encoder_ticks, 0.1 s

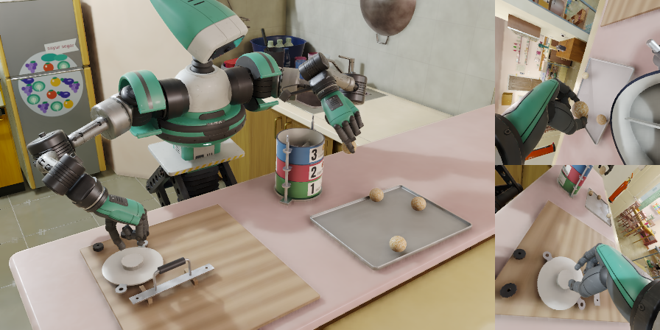R joints 71 69 -44 75 112 -97 -70, 494 -410 79, -1 1 -100, 21 98 1, 12, tips 15 27 125, 15 66 125, 6 43 74, -10 40 66, -22 39 60. L joints 93 48 -60 117 55 -98 23, 522 180 179, 19 41 -89, -91 41 -1, 20, tips 15 -23 124, 15 -71 126, 6 -44 70, -10 -41 63, -22 -40 57. Torso joints 227. Base. Camera 1362 -645 701, -76 47 -45, 53 85 -1
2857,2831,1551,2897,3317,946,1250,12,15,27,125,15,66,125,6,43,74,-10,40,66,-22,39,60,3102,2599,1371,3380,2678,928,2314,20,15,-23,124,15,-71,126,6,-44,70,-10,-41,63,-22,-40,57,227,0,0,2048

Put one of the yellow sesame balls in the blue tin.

2857,2831,1551,2898,3318,947,1250,12,15,27,125,15,66,125,6,43,75,-10,40,66,-21,39,60,3156,2587,1378,3449,2731,829,2398,5,15,-27,124,15,-67,125,6,-44,71,-10,-41,62,-22,-40,57,227,0,0,2048
